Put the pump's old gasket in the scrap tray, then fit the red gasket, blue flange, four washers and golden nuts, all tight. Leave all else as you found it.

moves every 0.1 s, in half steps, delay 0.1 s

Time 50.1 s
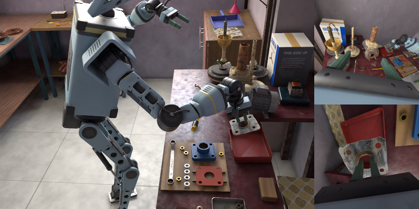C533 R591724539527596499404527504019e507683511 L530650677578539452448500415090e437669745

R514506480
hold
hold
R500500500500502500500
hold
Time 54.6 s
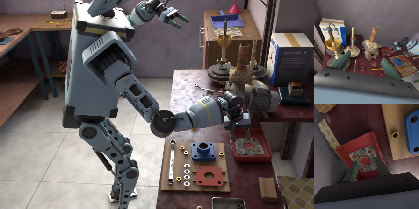C533 R580733524530595500409528530050e491687497 L530650677578539452448500415090e437669745

R433508441511536487500
R435506442513534490500
R440504446513534490500
R443502447512536492500
R445498448512536492500
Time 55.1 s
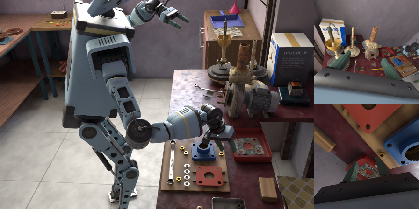C533 R563735509540592500428532561050e469683481 L530650677578539452448500415090e437669745

R451494450513534494500
R455494452513534494500
R458492453512536496500
R459490456514536497500
R465486458514536497500
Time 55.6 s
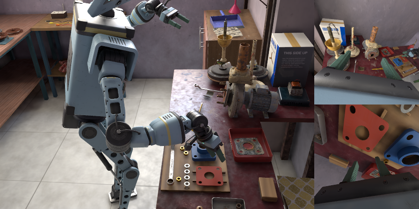C533 R551732496544590498453525585050e452683477 L530650677578539452448500415090e437669745

R467484459515536500500
R472482461514534501500
R474480464517534500500
R475480464517536500500
R475482464514536501500
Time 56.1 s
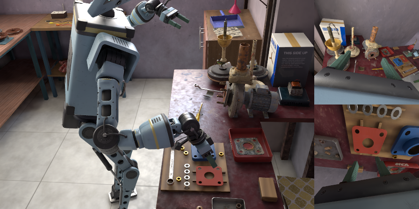C533 R542726485543590497488509599050e442686479 L530650677578539452448500415090e437669745

R477490465514534501500
R481506467515532500500
R491534475511522500500
R501556487504512500500
R506560496
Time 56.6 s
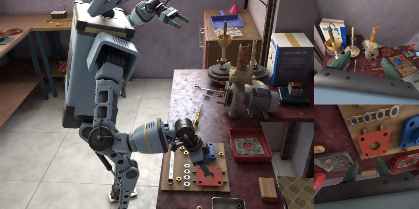C533 R540734478542591497508500600050e439691482 L530650677578539452448500415090e437669745

R504552500
R503530499
hold
hold
hold
R506514502
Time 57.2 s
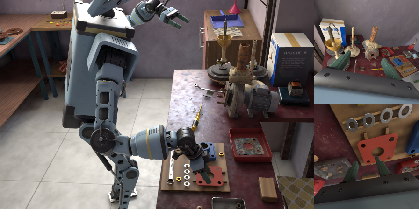C533 R540739478542591496508500600050e439693484 L530650677578539452448500415090e437669745

R510528502
R510530502
R506526500
R502524501
R500520500
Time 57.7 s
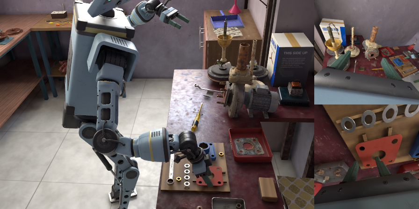C533 R542746479542590496508500600050e441695486 L530650677578539452448500415090e437669745

R499512502
hold
hold
R500500500500500500460
R500500500500500500460
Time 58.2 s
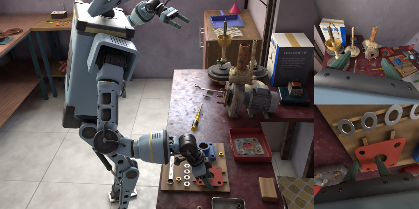C533 R542748479542591496508500600050e441695486 L530650677578539452448500415090e437669745

R500500500500500500460
R500500500500500500465
hold
hold
R501476498
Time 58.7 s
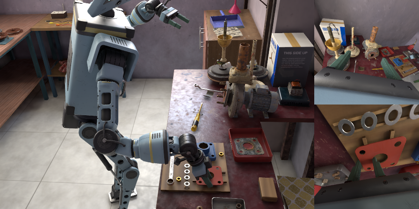C533 R542748479542590496508500600033e441695486 L530650677578539452448500415090e437669745

R500450500
R502434505
R504432512498498499500
R513434533494494498500
R520444558489490496500
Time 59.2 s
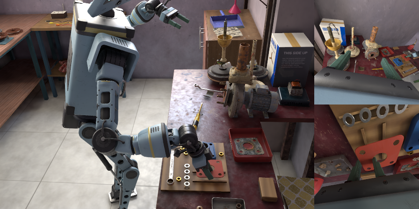C533 R543733481543590496507501600033e442691482 L530650677578539452448500415090e437669745

R527456579484484492500
R531466596482482491500
R533470601480482492500
R533470601480480490500e557504508
R532468603480480490500e563508514
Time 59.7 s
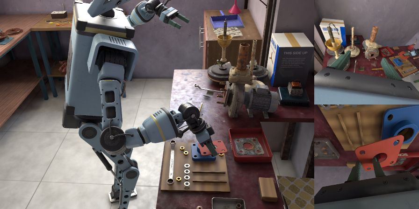C533 R550723504550585488493518598033e453690482 L530650677578539452448500415090e437669745

R532468605480480490500
R530468604478478489500
R528472604477476487500
R525472600478474485500
R520472596478472485500
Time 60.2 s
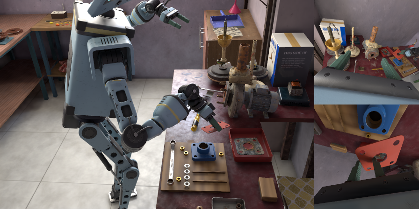C533 R558714532563576482478540589033e472694490 L530650677578539452448500415090e437669745

R516476590476474484500
R514476585476474484500
R511478580478474485500
R508480576479474483500
R505482573479474483500
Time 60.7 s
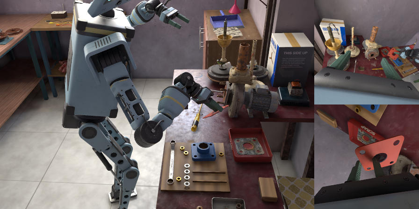C533 R562708555577562484465562571033e482698502 L530650677578539452448500415090e437669745

R504480571479474483500
R503482568479474483500
R502484565479472483500
R501484563480472481500
R499482562480472481500
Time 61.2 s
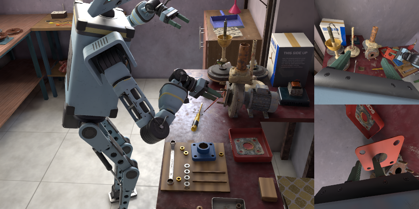C533 R562703574589546494462580547033e488700509 L530650677578539452448500415090e437669745

R497484561479474483500
R497484561479474483500
R497486561480474481500
R496486563480472481500
R496486563479472483500
